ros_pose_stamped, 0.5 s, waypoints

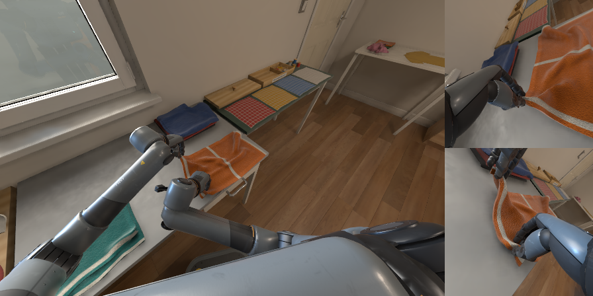R 412 23 779, -1 0 -100, 85 -52 -1, 8, tips 16 35 124, 25 60 125, 6 58 125, -13 55 121. L 564 86 842, 0 0 -100, -89 45 0, 0, tips 15 -38 125, 24 -55 126, 6 -55 125, -13 -48 121. Base. Head -12 50. Camera 125 -16 1372, 63 -13 -77, -21 -98 0
right_pose: {position: {x: 0.4122, y: 0.0228, z: 0.7786}, orientation: {x: -0.872, y: -0.490, z: 0.004, w: 0.001}}
right_gripper: {position: 0.0075}
right_thumb: {thumb_x: 0.0163, thumb_y: 0.0351, thumb_z: 0.1242}
right_index: {index_x: 0.0247, index_y: 0.0601, index_z: 0.1248}
right_middle: {middle_x: 0.0056, middle_y: 0.0581, middle_z: 0.1247}
right_ring: {ring_x: -0.0133, ring_y: 0.0555, ring_z: 0.1213}
left_pose: {position: {x: 0.5640, y: 0.0861, z: 0.8417}, orientation: {x: -0.522, y: 0.853, z: 0.001, w: 0.001}}
left_gripper: {position: 0.0003}
left_thumb: {thumb_x: 0.0154, thumb_y: -0.0381, thumb_z: 0.1250}
left_index: {index_x: 0.0241, index_y: -0.0548, index_z: 0.1261}
left_middle: {middle_x: 0.0056, middle_y: -0.0549, middle_z: 0.1252}
left_ring: {ring_x: -0.0126, ring_y: -0.0477, ring_z: 0.1212}
base: {forward: 0.0000, left: 0.0000, turn_left: 0.000}
head: {pan: -0.210, tilt: 0.874}

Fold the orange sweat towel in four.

right_pose: {position: {x: 0.4116, y: 0.0227, z: 0.7753}, orientation: {x: -0.871, y: -0.490, z: 0.007, w: 0.002}}
right_gripper: {position: 0.0000}
right_thumb: {thumb_x: 0.0165, thumb_y: 0.0385, thumb_z: 0.1233}
right_index: {index_x: 0.0245, index_y: 0.0560, index_z: 0.1247}
right_middle: {middle_x: 0.0056, middle_y: 0.0510, middle_z: 0.1249}
right_ring: {ring_x: -0.0122, ring_y: 0.0484, ring_z: 0.1213}
left_pose: {position: {x: 0.5644, y: 0.0861, z: 0.8415}, orientation: {x: -0.522, y: 0.853, z: 0.001, w: 0.000}}
left_gripper: {position: 0.0000}
left_thumb: {thumb_x: 0.0190, thumb_y: -0.0641, thumb_z: 0.1152}
left_index: {index_x: 0.0233, index_y: -0.0391, index_z: 0.1201}
left_middle: {middle_x: 0.0056, middle_y: -0.0476, middle_z: 0.1217}
left_ring: {ring_x: -0.0131, ring_y: -0.0481, ring_z: 0.1211}
base: {forward: 0.0001, left: 0.0000, turn_left: 0.000}
head: {pan: -0.208, tilt: 0.872}
